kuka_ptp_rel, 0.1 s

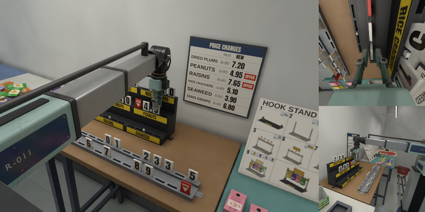R joints 85 92 186 186 0 -92 -84, 125 -829 155, 0 0 -100, -1 -100 0, 20. Torso joints 689. Base. Camera -296 -53 612, 41 -78 -46, -87 -49 5

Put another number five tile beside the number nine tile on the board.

PTP_REL {A1 0.30, A2 0.67, A3 -1.0, A4 -1.0, A5 0.00, A6 -0.66, A7 -0.30}
